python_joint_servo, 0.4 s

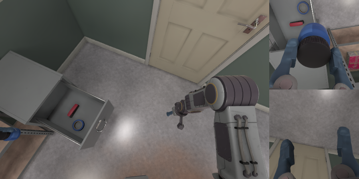R joints 110 4 -6 109 -4 -1 -6, 325 -261 563, 0 0 -100, 0 100 0, 72. L joints 144 50 -31 79 17 -42 -33, 282 591 705, 0 0 -100, -57 82 0, 49. Torso joints 647. Base. Camera 216 -5 1296, 36 -3 -93, -9 -100 0
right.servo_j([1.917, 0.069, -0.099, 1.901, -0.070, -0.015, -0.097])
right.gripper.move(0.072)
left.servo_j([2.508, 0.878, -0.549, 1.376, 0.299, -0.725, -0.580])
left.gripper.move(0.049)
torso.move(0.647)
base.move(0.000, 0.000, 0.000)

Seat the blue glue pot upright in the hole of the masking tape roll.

right.servo_j([1.916, 0.069, -0.099, 1.904, -0.070, -0.013, -0.098])
left.servo_j([2.515, 0.878, -0.554, 1.382, 0.299, -0.722, -0.581])
left.gripper.move(0.040)
base.move(0.058, -0.012, -0.061)
